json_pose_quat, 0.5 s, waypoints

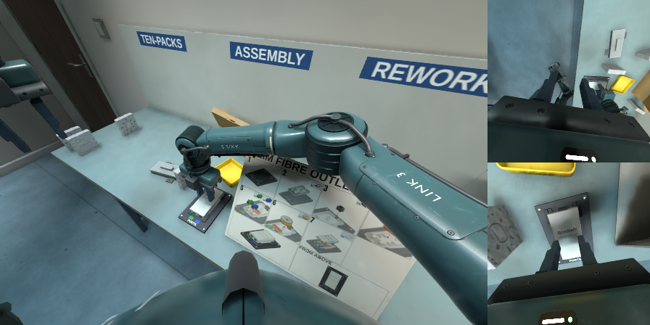R 459 121 60, 0 0 -100, -50 -87 0, 34. L 392 382 326, 0 -1 -100, 77 -64 1, 45. Base. Head 0 43. Camera 113 0 522, 73 0 -68, 0 -100 0
{"right": {"position": [0.459, 0.121, 0.060], "rotation": [0.001, 0.967, -0.257, 0.002], "gripper": 0.034}, "left": {"position": [0.392, 0.382, 0.326], "rotation": [0.004, 0.906, 0.424, 0.001], "gripper": 0.045}, "base": [0.000, 0.000, 0.000], "head": [-0.001, 0.750]}

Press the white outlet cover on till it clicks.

{"right": {"position": [0.459, 0.120, 0.089], "rotation": [0.001, 0.966, -0.257, 0.002]}, "left": {"position": [0.391, 0.382, 0.325]}}
